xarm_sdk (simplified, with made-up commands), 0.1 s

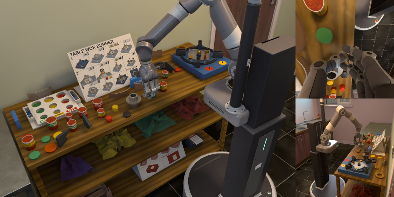R 362 374 81, -10 1 -99, -99 2 10, 7, tips 0 -12 174, 30 0 174, 0 18 179, -30 -3 174. Base. Camera -755 1002 1010, 70 -39 -60, -51 -86 -4
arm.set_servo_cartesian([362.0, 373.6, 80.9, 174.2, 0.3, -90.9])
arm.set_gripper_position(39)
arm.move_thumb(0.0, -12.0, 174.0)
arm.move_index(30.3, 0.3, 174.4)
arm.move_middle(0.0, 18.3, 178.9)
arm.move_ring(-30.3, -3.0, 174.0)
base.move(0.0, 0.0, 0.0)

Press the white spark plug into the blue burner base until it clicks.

arm.set_servo_cartesian([370.2, 357.3, 118.7, 174.1, -0.2, -93.9])
arm.set_gripper_position(0)
arm.move_thumb(0.0, -1.0, 168.9)
arm.move_index(30.3, 0.2, 174.4)
arm.move_middle(0.0, 0.3, 171.9)
arm.move_ring(-30.3, -2.6, 173.8)
base.move(-0.1, 0.0, 0.0)
